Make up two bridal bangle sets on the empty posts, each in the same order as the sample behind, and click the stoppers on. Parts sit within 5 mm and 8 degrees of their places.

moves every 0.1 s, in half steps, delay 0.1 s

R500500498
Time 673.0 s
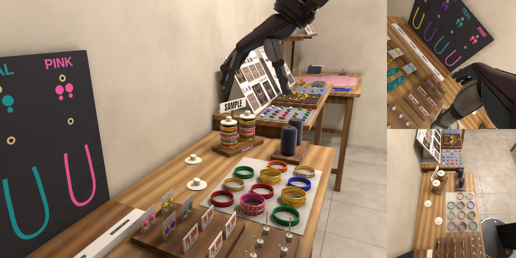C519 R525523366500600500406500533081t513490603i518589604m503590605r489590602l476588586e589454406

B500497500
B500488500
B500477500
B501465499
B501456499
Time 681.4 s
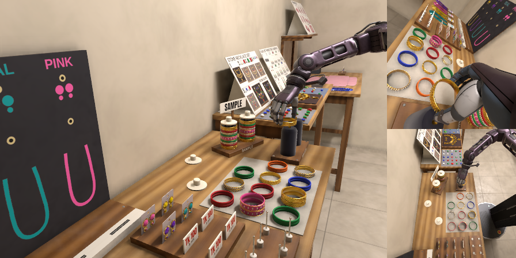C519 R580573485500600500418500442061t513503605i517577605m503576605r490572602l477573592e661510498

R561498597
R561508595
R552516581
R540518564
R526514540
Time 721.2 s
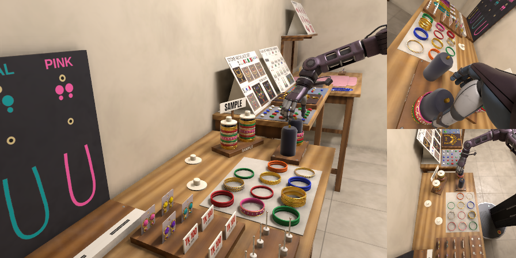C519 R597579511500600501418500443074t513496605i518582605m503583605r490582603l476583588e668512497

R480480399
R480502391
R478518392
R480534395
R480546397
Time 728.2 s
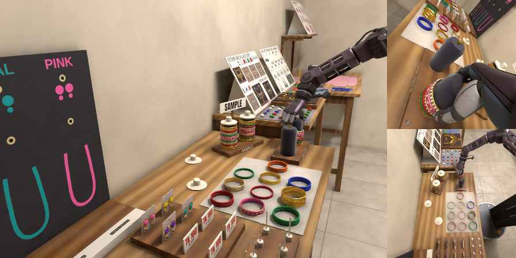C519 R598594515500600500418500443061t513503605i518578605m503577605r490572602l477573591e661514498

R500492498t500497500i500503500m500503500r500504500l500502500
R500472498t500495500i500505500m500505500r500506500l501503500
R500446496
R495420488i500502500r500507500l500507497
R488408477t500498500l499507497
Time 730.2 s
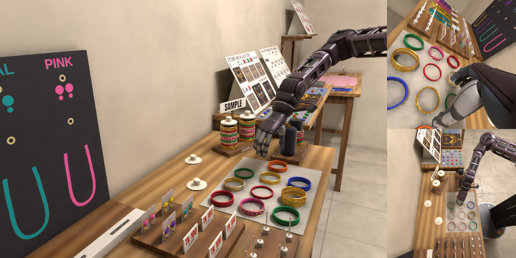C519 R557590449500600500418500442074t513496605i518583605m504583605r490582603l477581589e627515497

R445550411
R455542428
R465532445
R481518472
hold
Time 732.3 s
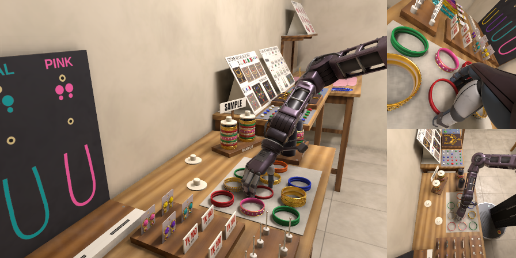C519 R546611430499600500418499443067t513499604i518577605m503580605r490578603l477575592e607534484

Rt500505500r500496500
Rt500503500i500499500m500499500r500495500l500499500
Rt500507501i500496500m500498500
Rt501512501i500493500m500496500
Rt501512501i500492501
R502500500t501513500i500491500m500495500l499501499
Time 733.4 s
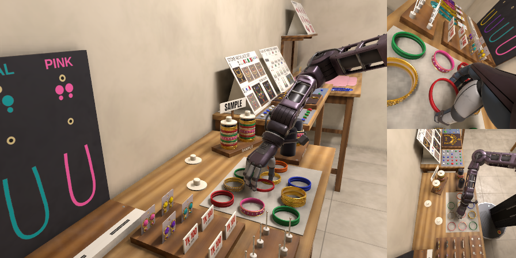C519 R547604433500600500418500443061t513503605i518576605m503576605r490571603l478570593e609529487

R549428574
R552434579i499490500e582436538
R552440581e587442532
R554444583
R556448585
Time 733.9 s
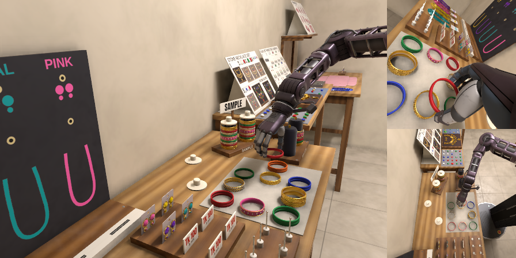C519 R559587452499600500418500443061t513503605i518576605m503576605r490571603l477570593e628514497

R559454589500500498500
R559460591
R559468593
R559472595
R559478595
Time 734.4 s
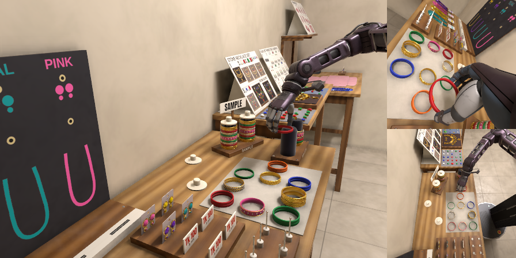C519 R573576474500600500418500443061t513503605i518576605m503576605r490571603l477570593e652510500

R561484595
R561494595
R559500595
R559508595
R555512589
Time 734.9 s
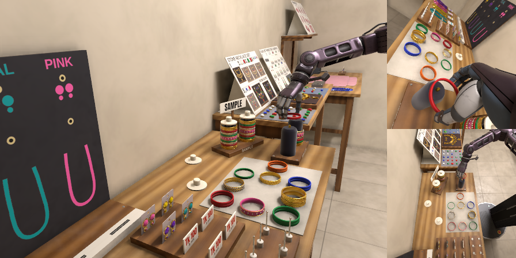C519 R588573498500600500418500443061t513503605i518576605m503576605r490571603l477571593e667511497

R545514572
R533514551
R517508527
hold
R500500500
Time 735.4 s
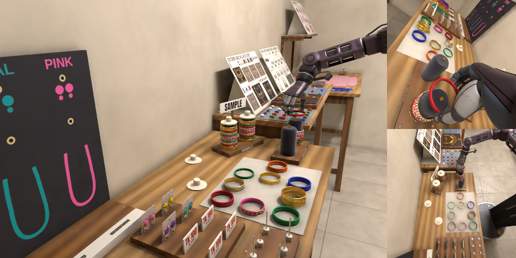C519 R598576514500600500418500443061t513503605i518576605m503576605r490571603l477571593e668511497

hold
hold
R500520498
R498540498
R498556498
R498560498
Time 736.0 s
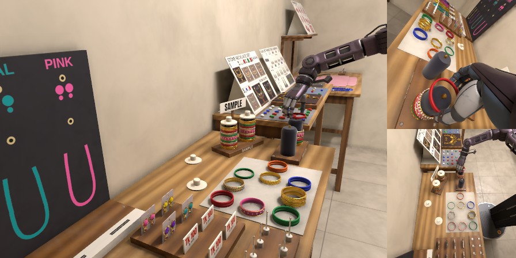C519 R598580514500600500418500443061t513503605i518576605m503576605r490571603l477572593e667512497

R500554498
R500540498
R500522498
hold
hold
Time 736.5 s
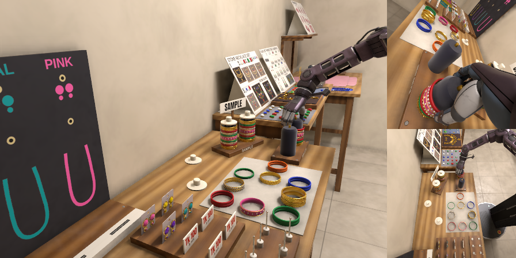C519 R598592515500600500418500443061t513503605i518576605m503576605r490571603l477572593e662513498

hold
R500498498t500506500i500495500m500499500l500501500
Rt500499500i501500500m500499500l500501500
R500496498t500498500i500502500m500502500r500502500l500502499
R500492498t500496500i500504500m500505500r500505500l500504499
R500472498t500495500i499507500m500507500r500511500l500508497
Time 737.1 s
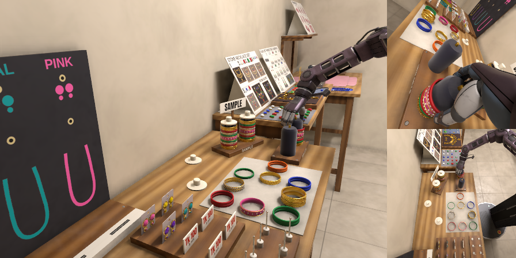C519 R598592515500600500418500443063t513501604i518577605m503576605r490571603l477572593e662513498

R498452496i500505500r500510500l499509497
R491430489t500498500i500502500l499507497
R478422476l499505498
R454430456
R432448438l500503499
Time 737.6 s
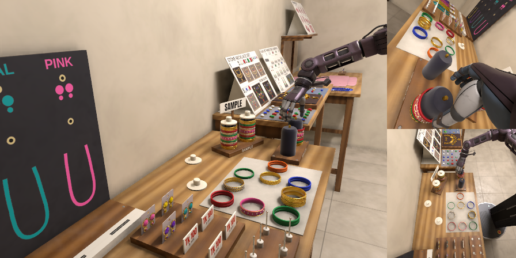C519 R596579513500600500418500443074t512496604i518583605m503583605r490582603l477580590e667511497

R417472428
R414490422
R414508420
R414518422
R416528424e418504506
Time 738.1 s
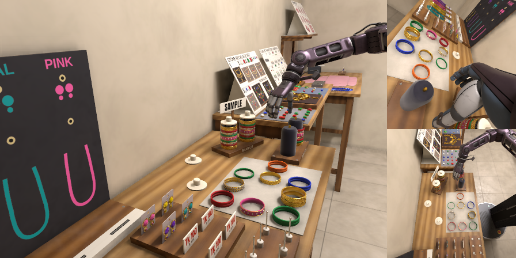C519 R577573496501600500418501443074t512496604i518583605m503583605r490583603l477582589e657511499

R418536423e414500502
R419544425e407508495
R421550429e407518489
R425556431e406522483
R429562432
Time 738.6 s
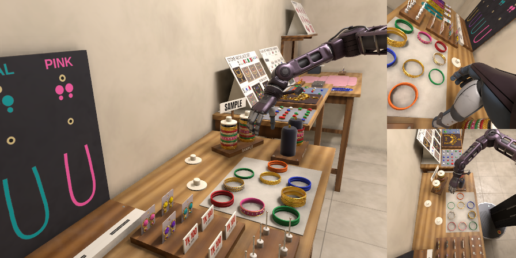C519 R557583478501600500418501443074t512496604i518583605m503583605r490583603l477582589e635513499

R432566436
R436566440
R447556453
R465542465
R482522482
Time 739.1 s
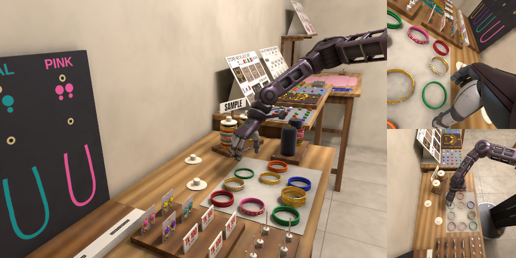C519 R540598463501600500418501443074t512496604i518583605m503583605r490583603l477582589e614521491

hold
hold
hold
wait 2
R502498500
hold
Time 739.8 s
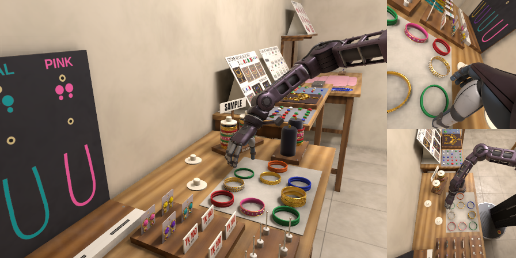C519 R538601461500600500418500443074t512496604i518583605m503583605r490583603l477582589e611523489

hold
hold
R502522496
R504546496
R504554496
R502546498e491532487
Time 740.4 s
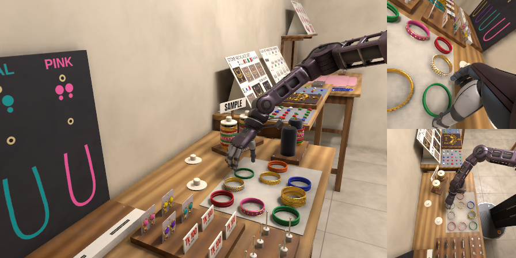C519 R538605461500600500418500443074t512496604i518583605m503583605r490583603l477582589e611526489

R500526498e495516492
Re496508496
Rm500500501
hold
Rm500500501
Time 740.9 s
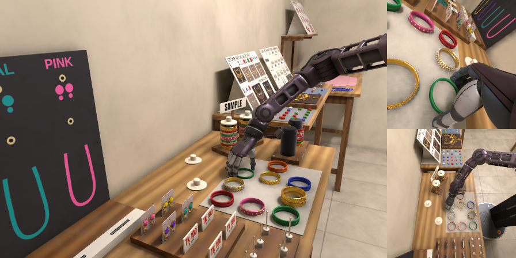C519 R538611461500600500418500443074t512496604i518583605m504582605r490583603l477582589e610530487

Rt500505500i500493500m500494500r500497499l500496502
hold
Rt500505500i500494500r500496500l500496502
Rt500505500i500496500m500494501r500495500l500496501
Rm500498501r500492500
Rt500509501i500494501m500497501l500495501
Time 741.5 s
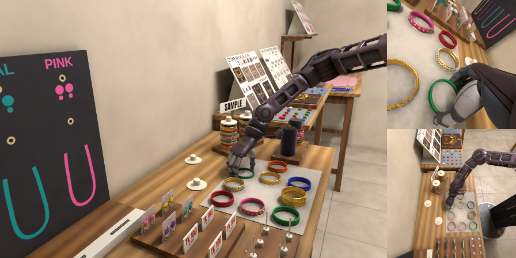C519 R538611461500600500418500443065t512500604i518576605m504579605r490577602l477577591e610530487

Rt501513501i500492501m500496501
hold
R504490502i499491500m500495500r499499500
R508468503i499490500
R519440514
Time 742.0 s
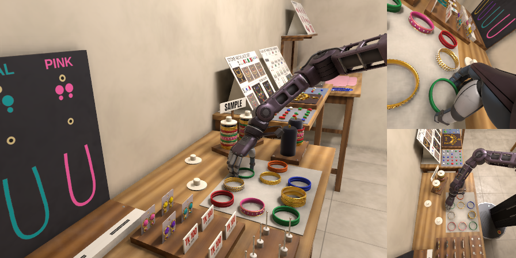C519 R539610461500600500418500443061t513503605i518576605m503576605r490571602l477573592e610530487

R537418531m500499500
R554410545e570442542
R565412554e582446538
R572422559
R576428563
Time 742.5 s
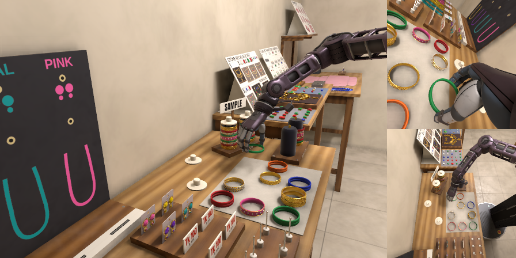C519 R550590471500600500418500443061t513503605i518576605m503576605r489571602l477573592e623517496

R579436567
R583442570
R585450574
R588460576
R590470578
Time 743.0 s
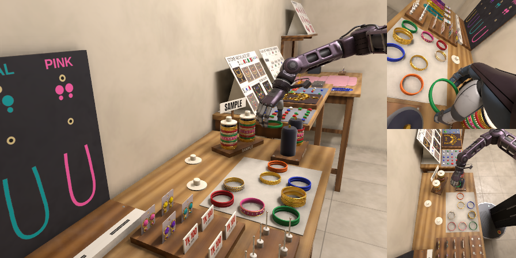C519 R570576489500600500418500443061t513503605i518576605m503576605r489571602l477573592e648512500

R590482578
R590494580
R590504580
R579512569
R561516552
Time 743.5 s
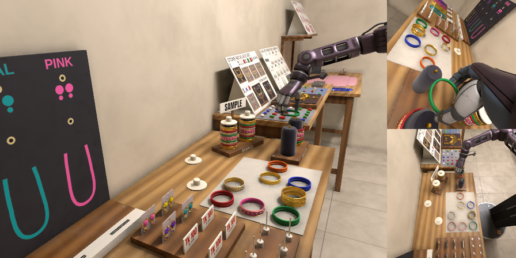C519 R592574508500600500418500443061t513503605i518576605m503576605r489571602l477573592e665511497

R537514533
R517508514
hold
hold
hold
hold
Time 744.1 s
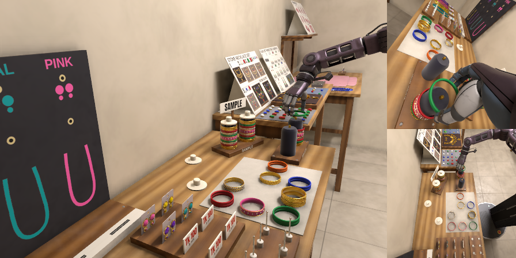C519 R599576514500600500418500443061t513503605i518576605m503576605r489571602l477573592e669511497

hold
R498498498t500511500
hold
R498500498
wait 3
R498516496
R498534496
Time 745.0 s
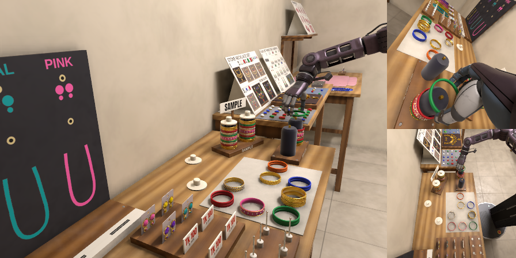C519 R598577514500600500418500443061t512503605i518576605m503576605r489571602l477573592e668511497

R498550496
R498552498
R498546498
R500534498
R502520498
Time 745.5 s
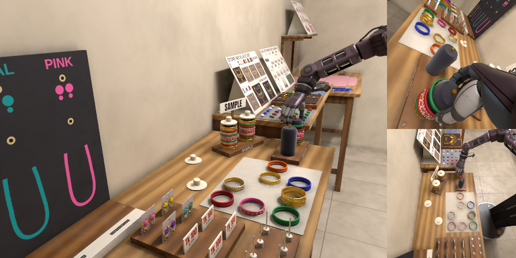C519 R598588514500600500418500443061t512503605i518576605m503576605r489571602l477573592e664513498

hold
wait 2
R498498498t500505500i500495500
Rt500501500i500500501m500499500
R498496496t500498500i500502500m500502500r500502500
R500492496t500496500i500504500m500505500r500505500l500504500
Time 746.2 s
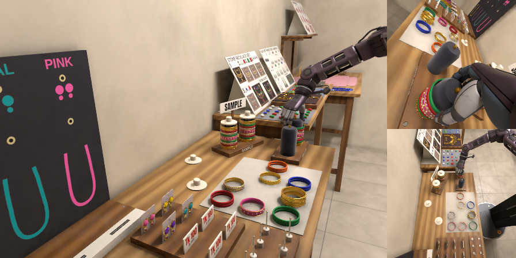C519 R598590514500600500418500443062t512502605i518577606m503576605r489571602l477573592e663513498

R500472498t500496500i500504499m500505500r500505500
R497448494i500504500m500505500r500506500l500504499
R488428477r500508500l500507497
R474422456
R457436430t501499500
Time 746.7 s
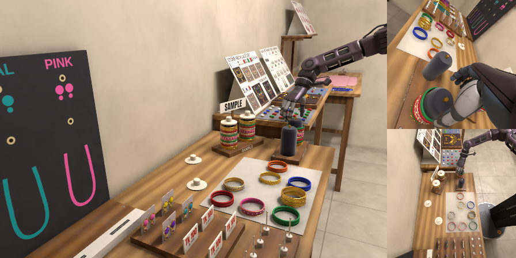C519 R596579512500600500418500443072t512497605i518582605m503582605r489580602l476580590e667511497

R443458411
R434482398
R434502396
R436518396
R436530398
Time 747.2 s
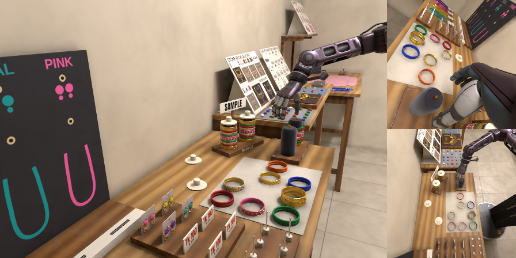C519 R582573489501600501418501443074t513496605i518582605m503582605r489583602l476583588e664511498

R438540399
R440548401e420518506
R441556405e412522500
R443562411e409526495
R448570413e411536488
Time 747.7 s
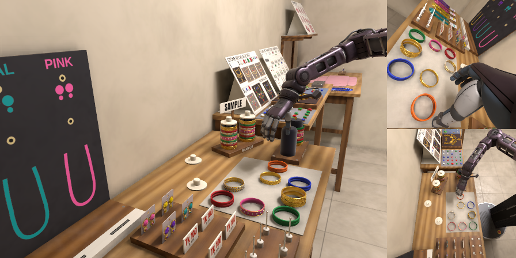C519 R567584466501600500418501443074t513496605i518582605m503582605r489583602l476583588e646515499

R452572418e416542482
R462562433e434542480
R472548454e454534482
R486526475e475522488
R495510490e492506497
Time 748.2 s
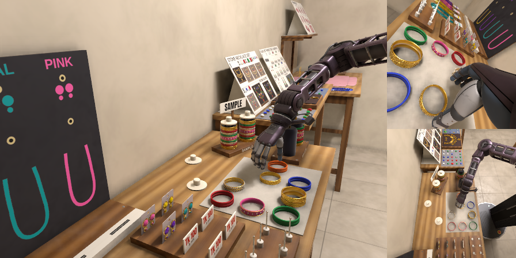C519 R557599450501600500418500443074t513496605i518582605m503582605r489583602l476583588e627524495

hold
hold
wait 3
R502500500
hold
hold
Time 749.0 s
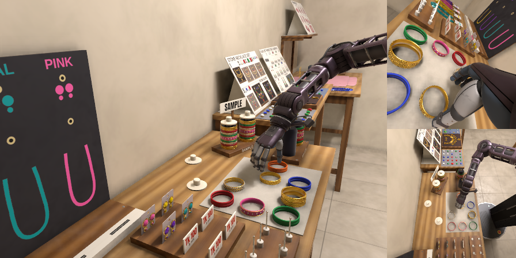C519 R557599450500600500418500443074t513496605i518582605m503582605r489583602l476583588e625525495

hold
R502524498
R502546498
R502554498
R502544498
R502528498
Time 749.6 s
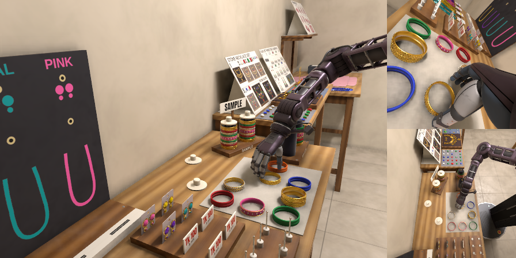C519 R557606450500600500418500443074t513496605i518582605m503582605r489583602l476583588e624529494

R500510498500500502500
hold
hold
hold
Rt500505500i500495500m500495500r501494500l501493503
hold
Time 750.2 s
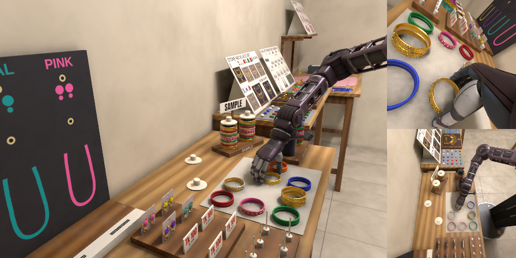C519 R557610450500600500418500443073t513496605i518582605m503582605r489583602l476583588e624531493

Rm500495500
Rt500504500i500496500m500495500r500496500l500498501
Rt500502500i500499500m500499500r500496500l500498501
Rt500507500i500497500m500499500
Rt500512501i500495501m500499500
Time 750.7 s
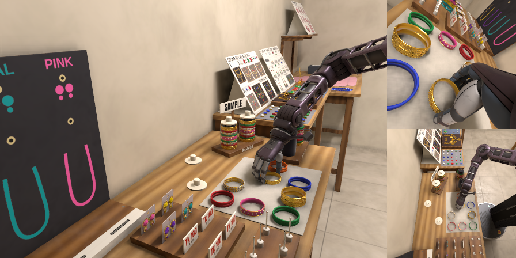C519 R557610450500600500418500443063t513501604i518577605m503576605r490574602l477575592e624531493

Rm500498500
R502488500t500512500i499492500m500495500r500497500l500498500
R504466504i499491500
R512440517
R525422536
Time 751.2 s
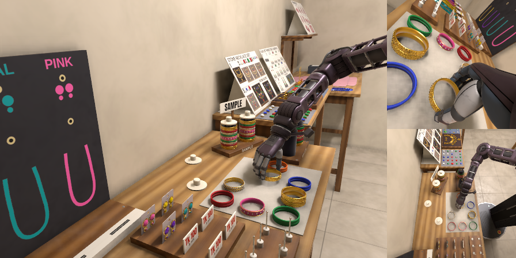C519 R558606450500600500418500443061t513503605i518577605m503576605r490571602l477572592e625529494

R537414553
R544416564
R547422572
R552428577
R554436581
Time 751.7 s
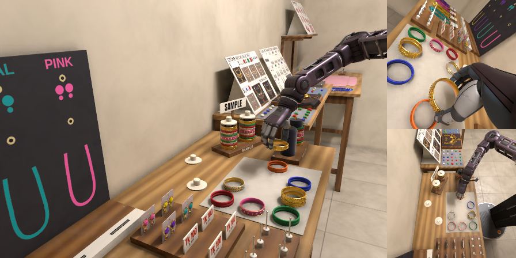C519 R567586466499600500418499443061t513503605i517577605m503576605r490571602l477572592e641517499

R556444585
R559452591
R559460593
R559470597
R561482597
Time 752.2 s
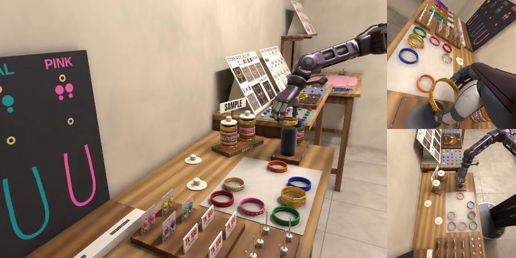C519 R582574488499600500418499443061t513503605i517577605m503576605r490571602l477572592e661512498

R563494596
R561506595
R552514583
R540516564
R526514540
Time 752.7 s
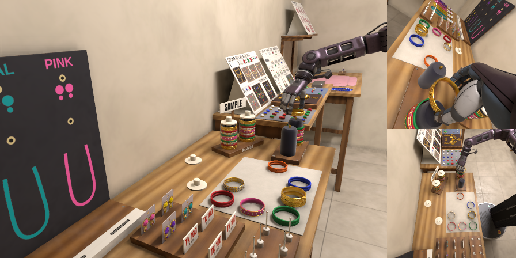C519 R596574511499600499418499443061t513503605i517577605m503576605r490571602l477572592e669510496

R512508517
hold
R500498498
hold
R500500498
R498514498
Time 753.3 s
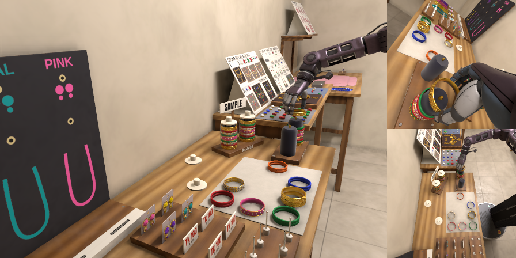C519 R599575514500600500418500443061t513503605i517577605m503576605r490571602l477572592e669510496

R496530498
R498540498
R498544498
R500538498
R500530498
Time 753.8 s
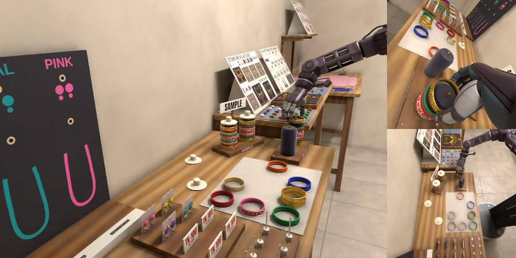C519 R598584514500600500418500443061t513503605i517577605m503576605r490571602l477572592e666512497

R500516498
hold
hold
hold
hold
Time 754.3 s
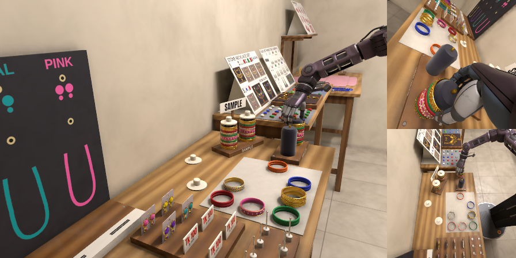C519 R598587514500600500418500443061t513503605i517577605m503576605r490571602l477572592e665513498

hold
R498498496
hold
hold
R500498498
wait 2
R500498498t500506500i500496500m500498500
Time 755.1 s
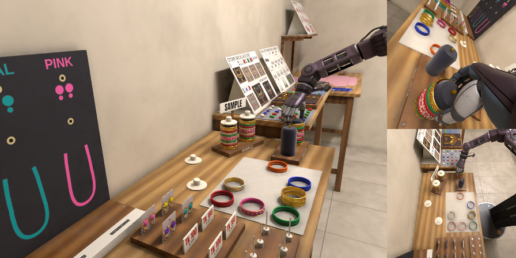C519 R598587514500600500418500443061t513503605i517577605m503576605r490571602l477572592e665513498

R500496498t500501500i500499500m500499500
Rt500498500i500502500m500502500r500502500l500502500
R500492496t500496500i500504500m500505500r500505500
R499476494t500495500i500506500m500507500r500512500l500507498
R497456490i500504500m500505500l500508497
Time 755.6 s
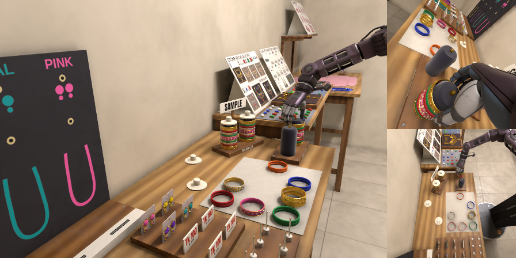C519 R598586514500600500418500443067t513500605i518580605m503579606r490574602l477575592e665513497

R489444469i500501500
R481446446
R472460418
R465480401
R462498391
